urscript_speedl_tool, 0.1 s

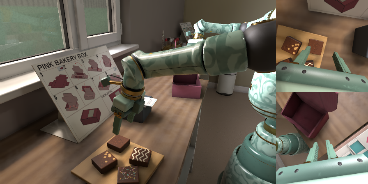R 352 279 1200, -26 89 -38, -62 15 77, 24. L -48 341 526, -22 97 14, 52 -1 86, 70. Base. Camera 425, 0 39 92, 100 0 0

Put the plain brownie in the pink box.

speedl(in_tool([-0.003, 0.000, 0.000, 0.00, 0.00, 0.00]), a=5) # right
rq_move(199) # right
speedl(in_tool([0.002, -0.049, 0.038, 0.00, 0.00, 0.00]), a=5) # left
rq_move(93) # left
set_base([0.000, 0.000, 0.00])
